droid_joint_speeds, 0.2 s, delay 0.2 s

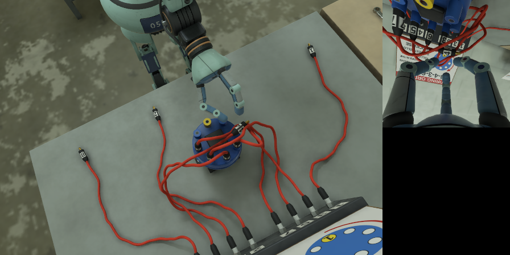R joints 0 25 134 -3 -55 -76, 564 8 213, 93 3 -36, 4 98 21, 33, tips 0 -25 146, 21 12 147, -21 12 147. Torso joints 287. Base. Camera 762 -129 784, -34 5 -94, 44 89 -11

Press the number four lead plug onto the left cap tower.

[-0.03, -0.20, -0.24, 0.08, 0.93, 0.67, 0.77, 0.000, 0.000, 0.000, 0.000, 0.000, 0.000, 0.000, 0.000, 0.000, 0.000, 0.000, 0.000, 0.00]
